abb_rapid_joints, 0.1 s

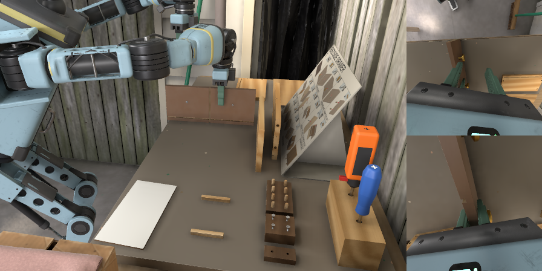R joints 126 20 -95 64 96 -88 65, 642 -142 110, 1 1 -100, 37 93 1, 15. L joints 140 5 -87 68 108 -100 26, 540 -12 259, -3 -3 -100, 63 78 -4, 52. Torso joints 343. Base. Camera 345 -1211 551, 19 87 -46, 98 -21 0
T_ROB_R: MoveAbsJ [126.4,19.7,-94.9,63.8,95.6,-88.2,65.4], vmax, fine, tool0;
T_ROB_R: g_MoveTo 14.9;
T_ROB_L: MoveAbsJ [139.9,5.2,-87.2,67.8,107.9,-100.1,25.8], vmax, fine, tool0;
T_ROB_L: g_MoveTo 52.2;
Set_torso [342.7];
Set_base [0.0,0.0,0.0];

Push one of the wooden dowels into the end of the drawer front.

T_ROB_R: MoveAbsJ [126.4,19.8,-94.8,64.0,95.6,-88.1,65.6], vmax, fine, tool0;
T_ROB_R: g_MoveTo 0.0;
T_ROB_L: MoveAbsJ [140.6,5.6,-87.4,72.0,102.0,-98.8,14.9], vmax, fine, tool0;
